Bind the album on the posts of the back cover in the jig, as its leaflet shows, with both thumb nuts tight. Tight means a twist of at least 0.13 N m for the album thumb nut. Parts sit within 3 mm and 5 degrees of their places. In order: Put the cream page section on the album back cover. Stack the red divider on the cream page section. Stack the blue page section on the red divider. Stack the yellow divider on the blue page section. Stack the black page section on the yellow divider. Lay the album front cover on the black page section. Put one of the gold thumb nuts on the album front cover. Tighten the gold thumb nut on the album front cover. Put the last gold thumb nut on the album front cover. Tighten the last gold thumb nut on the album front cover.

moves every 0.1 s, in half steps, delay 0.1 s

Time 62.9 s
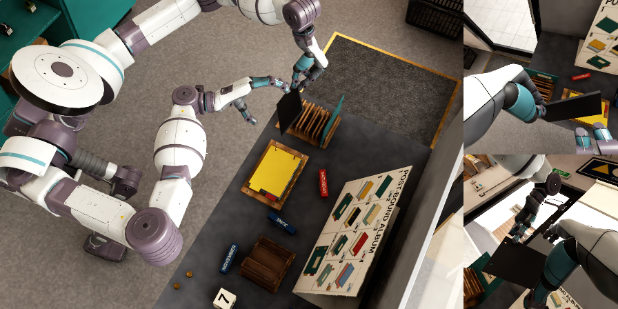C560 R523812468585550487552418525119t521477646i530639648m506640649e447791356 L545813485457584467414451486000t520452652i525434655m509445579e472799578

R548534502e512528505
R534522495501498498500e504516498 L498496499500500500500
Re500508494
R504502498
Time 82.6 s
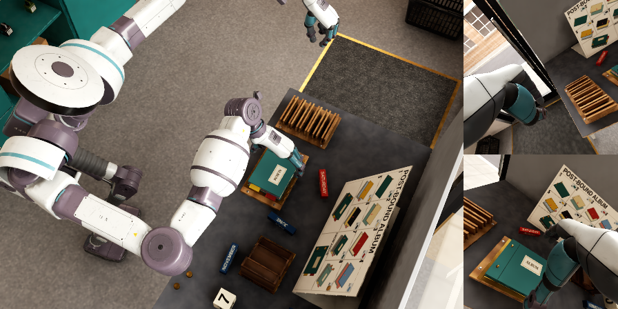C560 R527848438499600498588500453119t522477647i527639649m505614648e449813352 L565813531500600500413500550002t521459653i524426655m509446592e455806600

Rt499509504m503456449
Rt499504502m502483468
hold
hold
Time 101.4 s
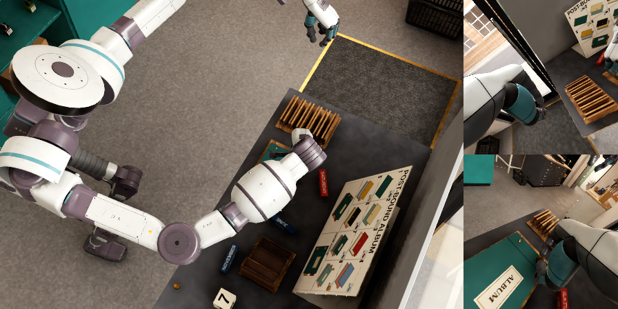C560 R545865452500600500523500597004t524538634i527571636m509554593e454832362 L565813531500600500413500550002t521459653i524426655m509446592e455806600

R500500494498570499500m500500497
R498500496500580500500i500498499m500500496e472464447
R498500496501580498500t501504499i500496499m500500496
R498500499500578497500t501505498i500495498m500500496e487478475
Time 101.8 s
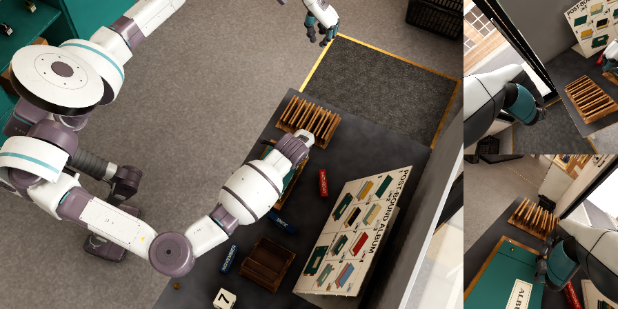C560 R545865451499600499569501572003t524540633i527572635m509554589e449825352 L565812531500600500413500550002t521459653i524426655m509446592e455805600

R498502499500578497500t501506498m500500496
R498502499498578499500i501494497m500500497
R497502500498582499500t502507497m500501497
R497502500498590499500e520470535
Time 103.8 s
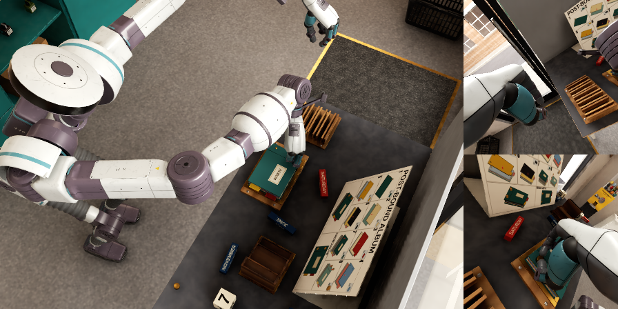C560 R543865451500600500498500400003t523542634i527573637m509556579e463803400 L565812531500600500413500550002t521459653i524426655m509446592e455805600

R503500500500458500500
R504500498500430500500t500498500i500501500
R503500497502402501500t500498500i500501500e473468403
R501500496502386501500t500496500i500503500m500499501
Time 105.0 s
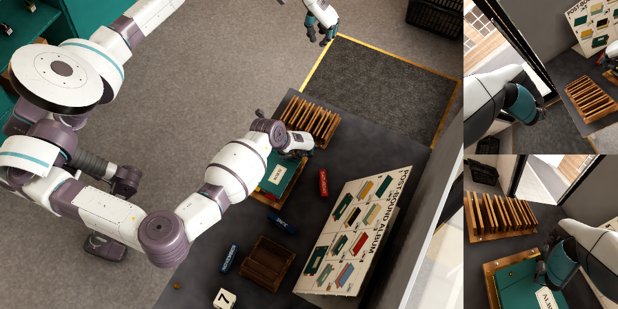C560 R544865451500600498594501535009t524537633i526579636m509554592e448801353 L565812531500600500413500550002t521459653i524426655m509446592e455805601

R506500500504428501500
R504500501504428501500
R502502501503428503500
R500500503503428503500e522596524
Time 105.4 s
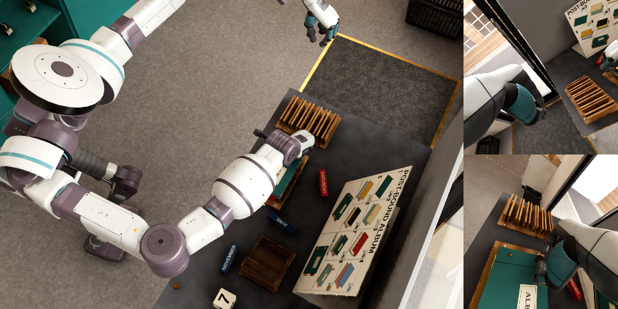C560 R545865451501600499564501576009t524537633i526579636m509554592e449813352 L565813531500600500413500550002t521459653i524426655m509446592e455805600

R502502504503424503500e529602543
R500506503502418504500
R500502503500424503500
R499500504502454501500
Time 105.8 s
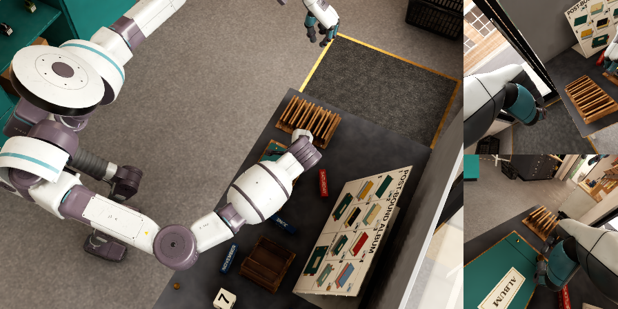C560 R545866451501600500515500599009t524537633i526579636m509554592e455828362 L565813531500600500413500550002t521459653i524426655m509446592e455806600

Rm500500501
hold
hold
hold
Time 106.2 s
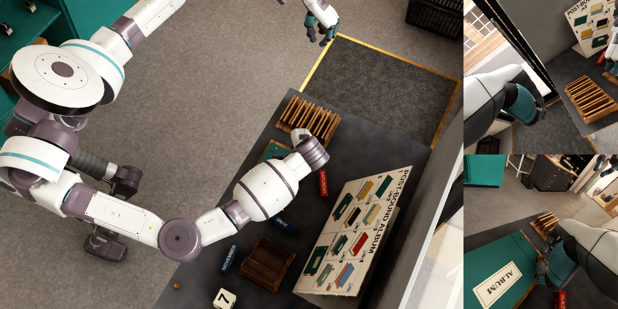C560 R545865452500600500509500600009t524537633i526579636m509554593e456828364 L565812531500600500413500550002t521459653i524426655m509446592e455806600

hold
hold
R500500500
hold
hold
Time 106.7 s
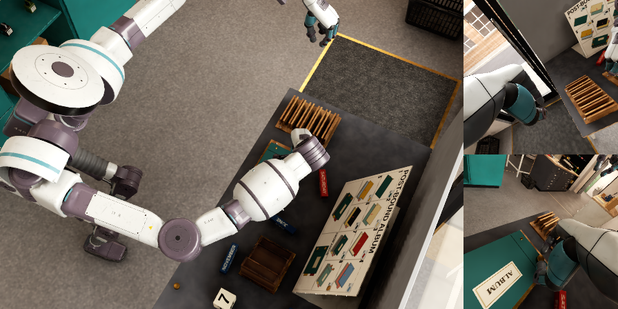C560 R545866452500600500509500600009t524537633i526579636m509554593e456828365 L565813531500600500413500550002t521459653i524426655m509446592e455806600

R499500502499502502500i500499500
R499500502499506502500t500504500i501495500
R499500502500508500500i501494500
R500500500501510498500t500504500i501494500
R500500500500518500500t500498500i500494500
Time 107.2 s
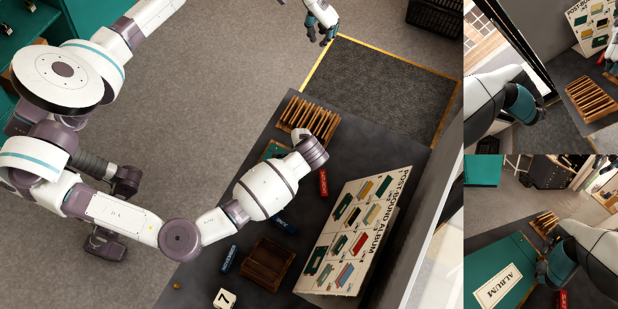C560 R545866452500600500513500599004t524540634i527574636m509554593e455828363 L565813531500600500413500550002t521459653i524426655m509446592e455806600

R500500500500528500500i500497500e487486473
R501502498498548499500t500503498i500497498m500500499e478464455
R501500496498568499500t501505498m500500497
R500500494500578500500t501507498i501497498m500500496
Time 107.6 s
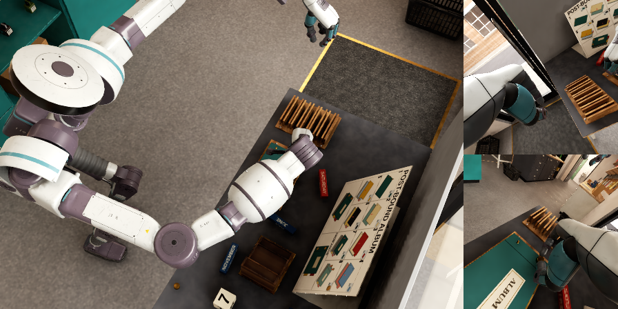C560 R545866452499600499538501592004t523538633i527571635m509554593e452822356 L565813531500600500413500550002t521459653i524426655m509446592e455806600

R498500496501578498500m500500496e477444465
R497500497500576497500m500500496e483446477
R497500497500576497500i501495498m500500496e490478487
R497502500500578497500t502506498m500500497
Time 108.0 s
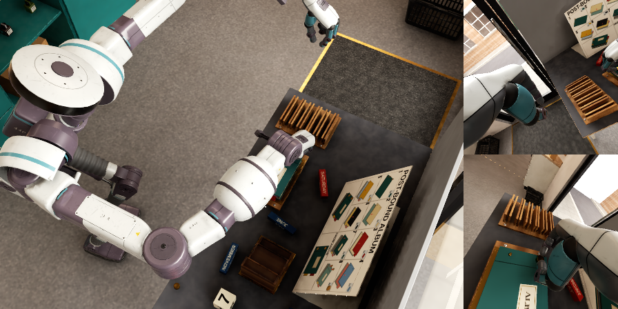C560 R545865451499600500581501558003t523540633i527572636m509554587e448814351 L565812531500600500413500550002t521459653i524426655m509446592e455805600

R498502499498580499500t502507497i500493497m500501497
R497502500498586499500
R496502502496592499500t502508497i501493497m500501497
R496502502496596499500e532472570
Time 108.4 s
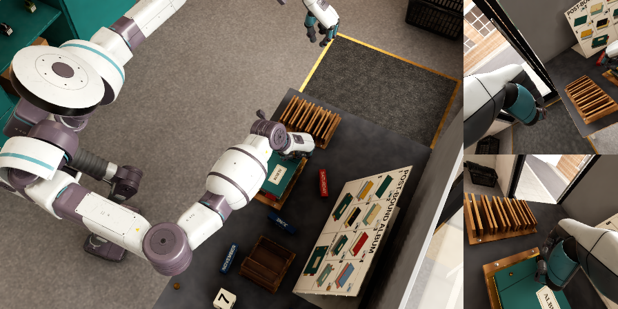C560 R544865450499600501600501503003t523540633i527572636m509555584e451810357 L565812531500600500413500550002t521459653i524426655m509446592e455806600

R496502505497600500500t503509496i502492496m500500497
R496502505497604500500e538484596
R495502506494604500500
R496502507494604500500m500500498e539492618
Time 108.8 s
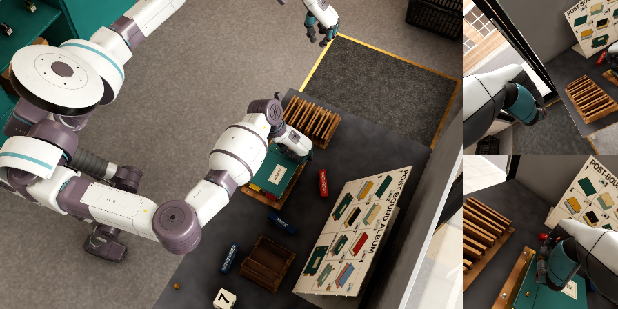C560 R543866450500600502577501437003t523540633i528571636m509555580e458807374 L565812531500600500413500550002t521459653i524426655m509446592e455805600

R495502509496604502500e528462621
R498500509496604502500e524466626
R498498509496602502500e519490616
R499500507496572502500e512508581
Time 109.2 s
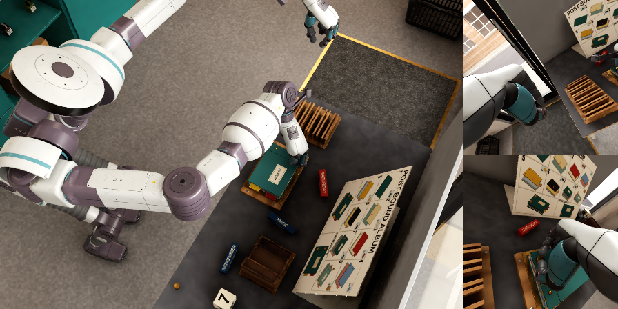C560 R543866451500600501514501401003t523541633i528572636m509555579e463803397 L565812531500600500413500550002t521459653i524426655m509446592e455806600

R500500506
R500500503499506502500
R500500503
Rt503507497i501492496
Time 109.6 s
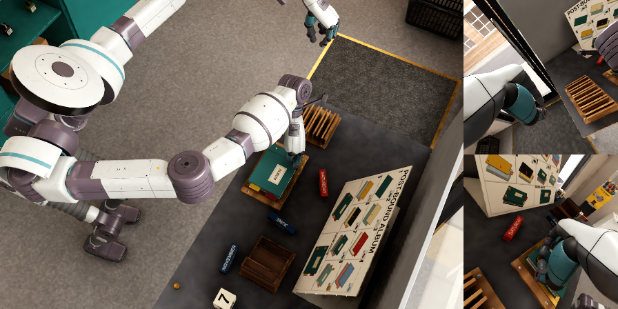C560 R543866451500600500491500400002t523541633i528572636m509555579e464803401 L565812531500600500413500550002t521459653i524426655m509446592e455806600

R502500504500492500500t501503499i500496499
R500500503500482500500t500499500i500501500
R500500503500470500500
R502502501500462500500e494480471
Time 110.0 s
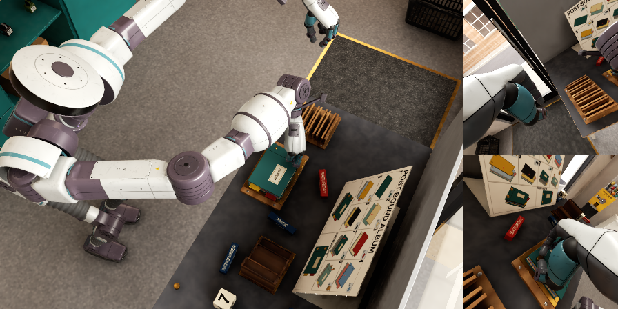C560 R543865451500600500499500400003t523541633i527574636m509555579e463802399 L565813531500600500413500550002t521459653i524426655m509446592e455806600

R503502500500436500500t500498500i500501500
R504500498500406500500t500497500i500502500e475466410
R504500495502390501500t500496500i500503499
R502500494503384500500t500498500i500503499e461480380
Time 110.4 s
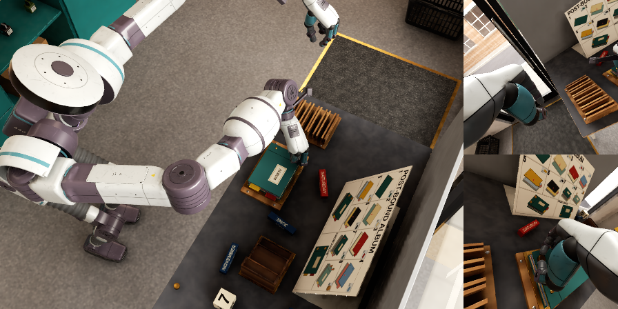C560 R543866451499600499550499413007t523538633i527576636m509555579e459796383 L565813531500600500413500550002t521459653i524426655m509446592e455805600

R504500495503384500500i499503499m500499504
R504498495504384501500i499501500m500499508e456510383
R505500497504392501500t501501500i499500500m500498509e460520400
R504498498506404500500m500500508e464516419 Le500502500
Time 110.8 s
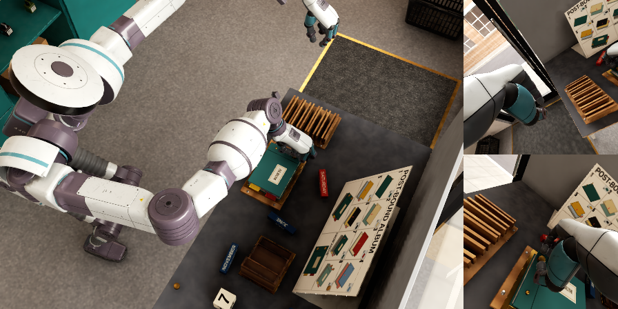C560 R544866451499600498598501478009t523537633i526579635m509554585e451797362 L565813531500600500413500550002t521459653i524426655m509446592e455805600

R503500500506412500500m500501506
R504500498506420500500e482534453
R504500498506426500500
R504500501504430501500m500500501
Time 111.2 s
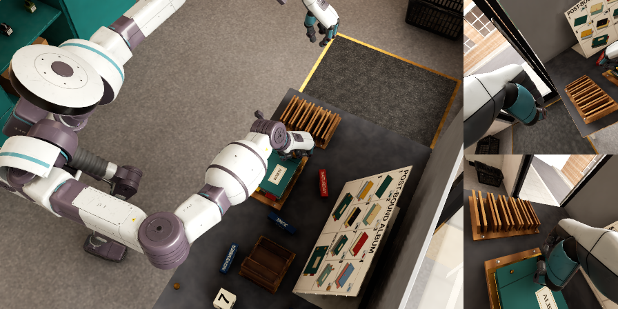C560 R544866451500600498592501538008t524538633i526579635m509555592e448803352 L565813531500600500413500550002t521459653i524426655m509446592e455806600

R503500500504430501500
R503502500503430503500
R502502501503430503500e520588520
R502502504503426503500e527604539
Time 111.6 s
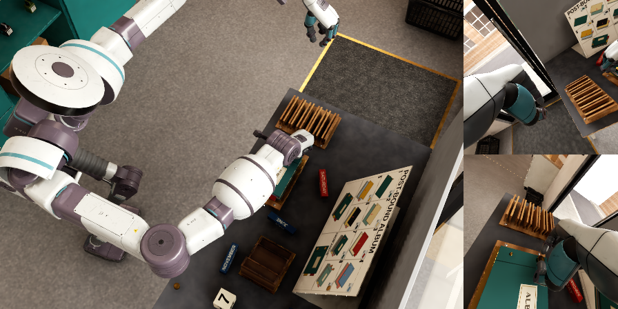C560 R545866451501600499563501578008t524538633i526579635m509554593e449816353 L565812531500600500413500550002t521459653i524426655m509446592e455806600

R500504503503420503500
R500504503502420504500
R500500503500444503500
hold
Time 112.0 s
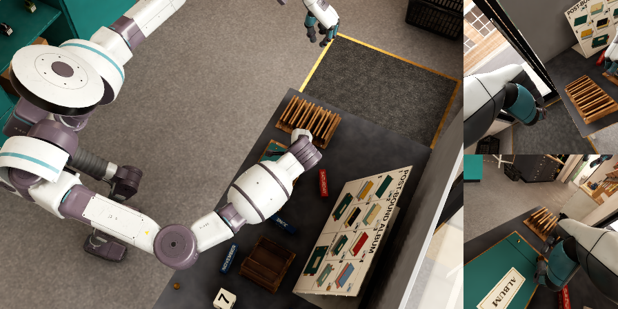C560 R545866452501600500513500599008t524538633i526579635m509554593e455828364 L565813531500600500413500550002t521459653i524426655m509446592e455806600

hold
hold
hold
hold
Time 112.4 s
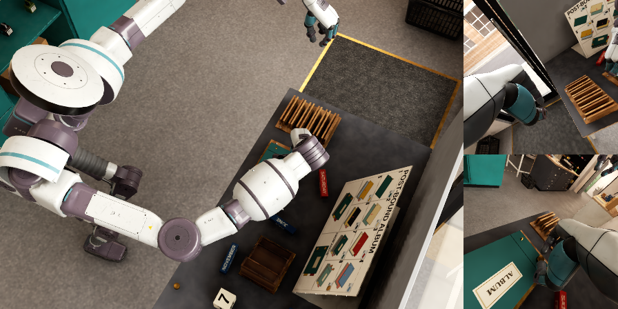C560 R545866452500600500509500600008t524538633i526579635m509554593e456828365 L565812531500600500413500550002t521459653i524426655m509446592e455806600

R502500501500502500500t500502500i500497500
R500500500500506500500t500504500i501495500
R498500499500508500500t500501500i501495500
R500500500500510500500t500499500i501495500
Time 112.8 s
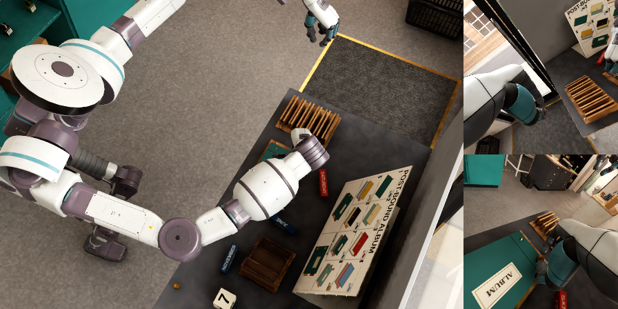C560 R545866452500600500511500599005t524539633i527575636m509554593e455828364 L565813531500600500413500550002t521459653i524426655m509446592e455806600

R500500500500518500500i500495500
R500500500500528500500i500495500e486484470
R501500496500548500500t501504499i500499499e480466456
R501500496498568499500t501505498i501499498m500500497
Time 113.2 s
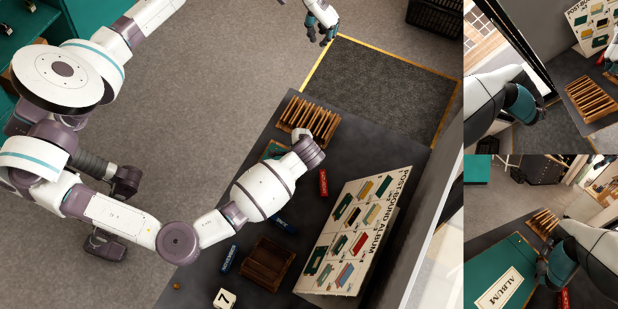C560 R545866452499600500527501596004t524538633i527570636m509554593e453825359 L565813531500600500413500550002t521459653i524426655m509446592e455806600

R500500494500578497500t501507498i501497498m500500496e471450448
R497500497501576498500m500500496
R497500497501574498500m500500496
R497502497498576499500t501506498i500494498m500500496e494478492
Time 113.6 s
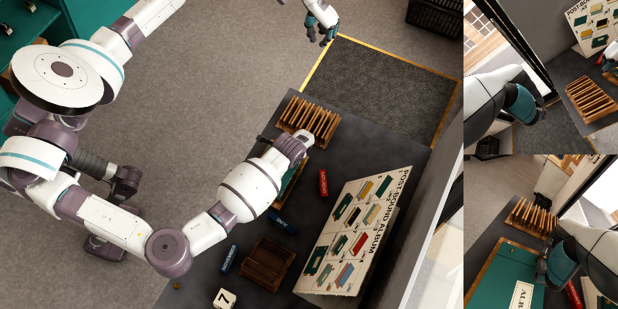C560 R545866451499600500572501569003t523540633i527572636m509555588e448815351 L565813531500600500413500550002t521459653i524426655m509446592e455806600

R497502500498578499500
R497502500498582499500t501507498i501493497m500500497
R497502500498586499500
R496502502497592497500t502508497i502492496m500501497
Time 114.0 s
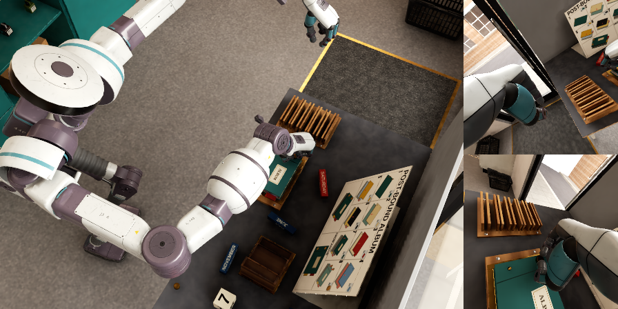C560 R544865451499600501598501520003t523540634i527572636m509555584e450811354 L565813531500600500413500550002t521459653i524426655m509446592e455806600

R496502502496596499500e534472571
R495502503497602500500t502509496i501491495m500501497
R495502506497604500500e542482602
R495502506494604500500e539492608
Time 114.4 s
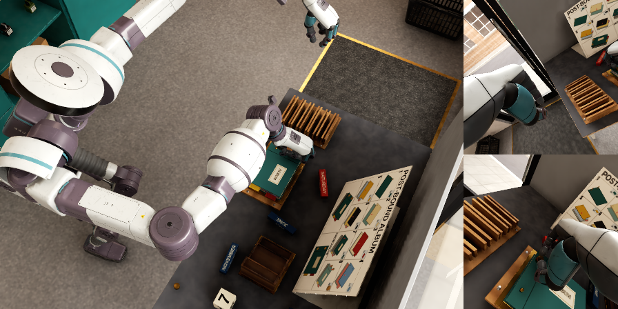C560 R544866450500600502588501452003t523540634i527572636m509556581e456807369 L565813531500600500413500550002t521459653i524426655m509446592e455806600

R496502507494604500500e537490616
R495502509496604502500e528464621
R498500509496604502500e522470622
R498500509496602502500e520494618
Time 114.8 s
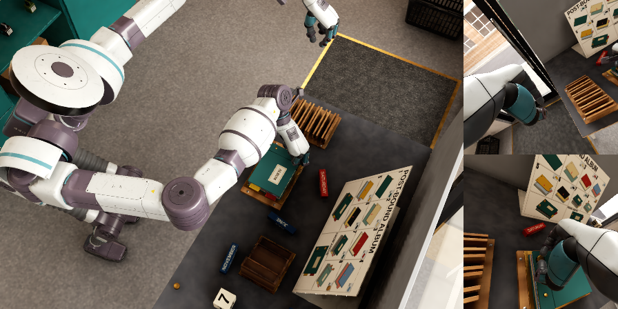C560 R543866451500600501532501405003t524540633i527572636m509556580e462802391 L565813531500600500413500550002t521459653i524426655m509446592e456806600

R499500507496570502500i502490495m500500499e513506583
R500500506497530500500
R500500503499506502500
R500500503
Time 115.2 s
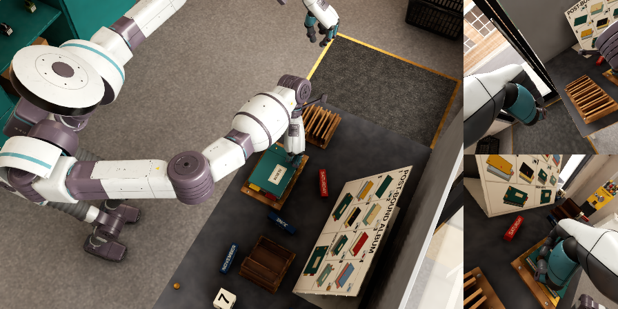C560 R543866451500600500491500400003t523541633i527573636m509556579e463803401 L565813531500600500413500550002t521459653i524426655m509446592e455806600

Rt502507497i502491496
R500500503500492500500t501503499i501496499
R500500503500482500500t500499500i499500500
R502500501500472500500i499501500
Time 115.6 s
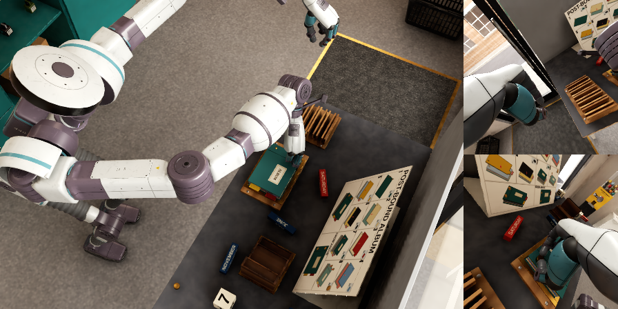C560 R543866451500600500495500400003t524541633i527573637m509556579e463803400 L565813531500600500413500550002t521459653i524426655m509446592e455806600

R502502501500462500500t499498500e492478469
R503502500500436500500t500498500i500501499
R504500498502406501500t500497500i500502499
R504500495502388501500t500496500i500504499e469476389
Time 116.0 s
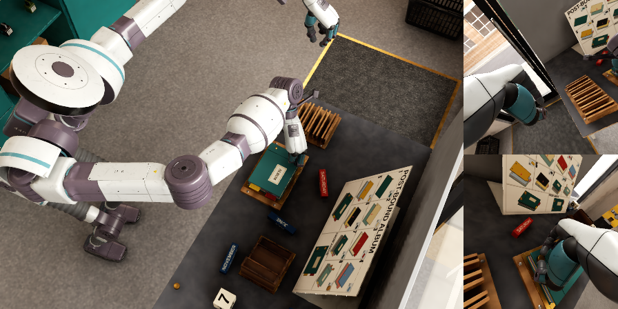C560 R543866451500600499531499405006t524539633i526575636m509556579e461798389 L565813531500600500413500550002t521459653i524426655m509446592e455806600

R504500495503384500500t500498500
R503498497503384500500i500503500m500499503e455492377
R503500497504384501500t500501500m500499508
R504498498506392500500m500498509e460516402
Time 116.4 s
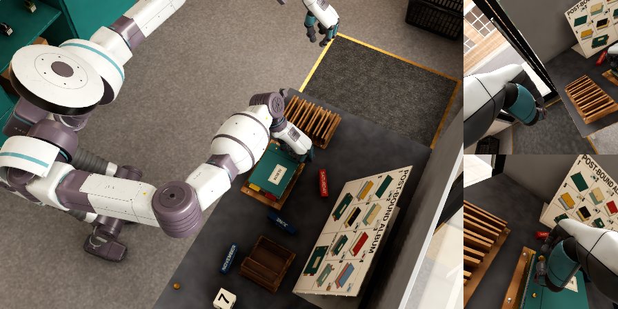C560 R544866451499600498591500459010t524537633i526579636m509555581e453796366 L565813531500600500413500550002t521459653i524426655m509446592e455806600

R505502497506404500500i500499500m499500509e463516421
R504500498506412500500
R504498498506420500500m500500504e482534453
R504500498504426501500m500500502
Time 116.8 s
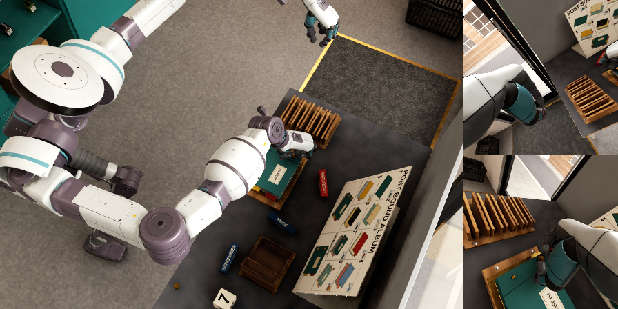C560 R544866451500600498597501526009t524538633i526579636m508554591e448801354 L565812531500600500413500550002t521459653i524426655m509446592e455806600

R504500501504430501500
R504500501504430501500e503558490
R502502501504430501500
R502500504503430503500e518590518
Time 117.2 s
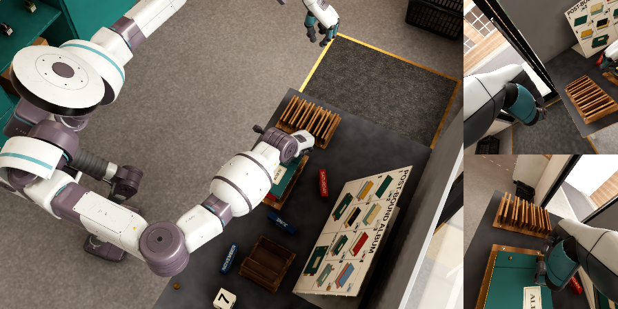C560 R545866451500600499572501569008t524538633i526579636m508554593e448811351 L565812531500600500413500550002t521459653i524426655m509446592e455806600

R500504503502426504500e527610539
R500506503502420504500
R500504503503418503500
R499500504502444501500
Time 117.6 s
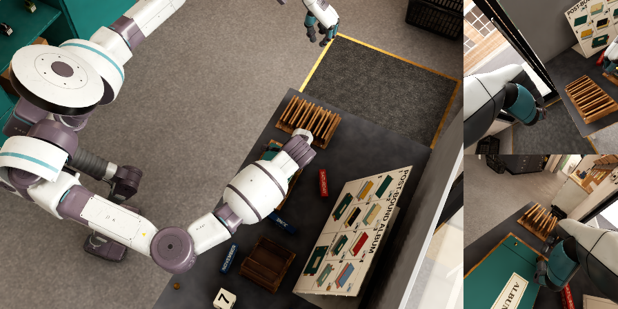C560 R545866452500600500526500597008t524538633i526579636m508554593e454828361 L565813531500600500413500550002t521459653i524426655m509446592e455806600

hold
R500500500499496502500
Rt501500500
R500500500
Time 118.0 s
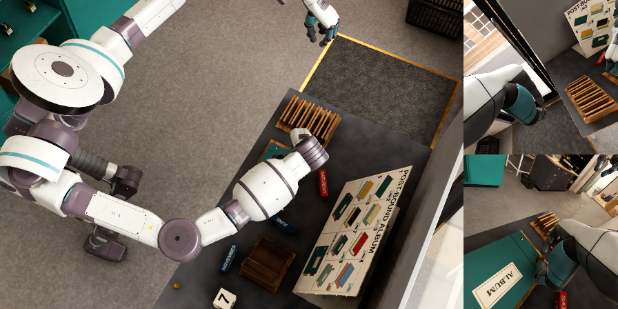C560 R545866452500600500508500600008t524538633i526579636m508554593e456828365 L565812531500600500413500550002t521459653i524426655m509446592e455806600

R500500500t500501500i500498500
R500500500500502500500t500505500i500495500
R501500498500506500500i501495500
R501500498500508500500t500499500i501495500
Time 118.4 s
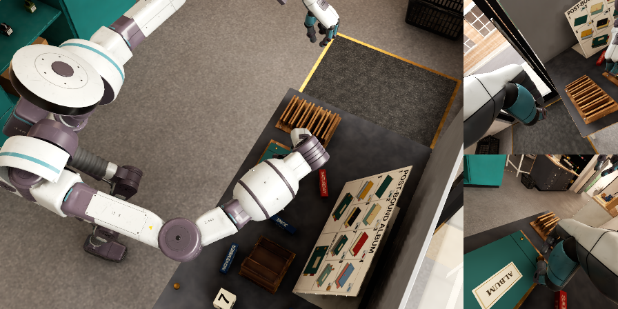C560 R545866452500600500510500600005t524539634i526575636m508554593e455828364 L565813531500600500413500550002t521459653i524426655m509446592e455806600

R500500500500510500500i501495500
R500502500500516500500t500500499i500499499
R500500497500526500500t500504498i500498498m500500498e489482472
R501500496500548500500m500500496e480466456
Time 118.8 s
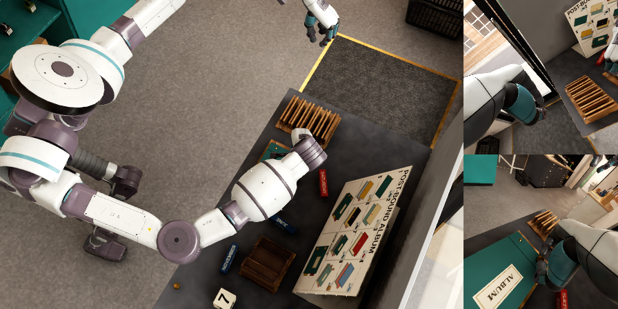C560 R545866452500600500519500598004t524538633i527572635m508554593e454827361 L565813531500600500413500550002t521459653i524426655m509446592e455806600

R500500497500566500500t501505499i500497499
R498500496500576500500m500500496e471450448
R497500497500576497500
R497500497500576497500t502505499i501496499m500500497
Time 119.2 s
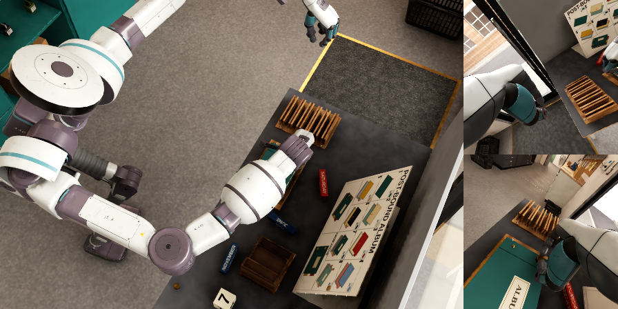C560 R545866451499600499561501579003t523540633i527572635m508554588e449817352 L565813531500600500413500550002t521459653i524426655m509446592e455806600

R496500499498576499500t502505498i501495498m500500497e492480491
R497502500498578499500
R497502500498580499500t502507497i501493497m500500497
R496502502498584499500
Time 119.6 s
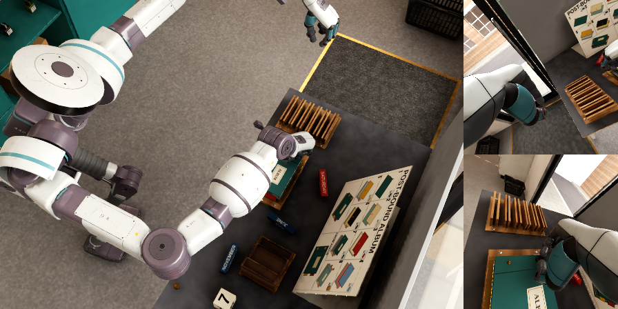C560 R544866450499600500594501535003t523540633i527572635m508555584e449812352 L565812531500600500413500550002t521459653i524426655m509446592e455806600

R496502502498590499500t502508497i501493497m500501497e525470551
R496502502497596497500
R495502503496602499500t502509496i502492496m500501498e538474585
R496502505496604502500
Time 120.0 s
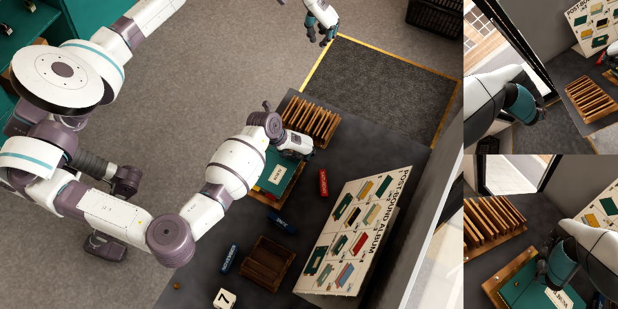C560 R544866450500600501596501471003t523540633i527572635m508556581e454807363 L565813531500600500413500550002t521459653i524426655m509446592e455806600

R496502507496604502500m500500498e542496610
R496502507494604500500e537496614
R496502507494604500500e529464623
R498500509496604502500e522464622
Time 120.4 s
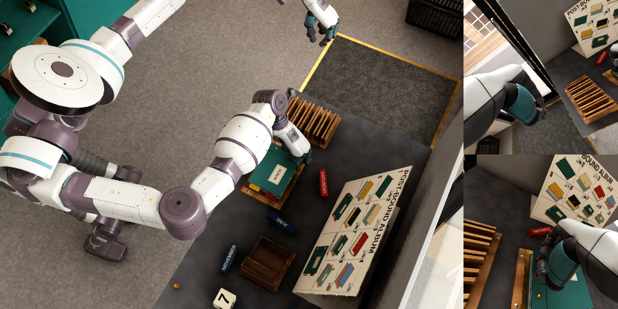C560 R543866450500600501551501414003t523540633i528572635m508556579e461804385 L565812531500600500413500550002t521459653i524426655m509446592e455806600

R498500509496604502500e520494618
R499500507496574502500e514506585
R500500506497534503500
R500500503499508502500
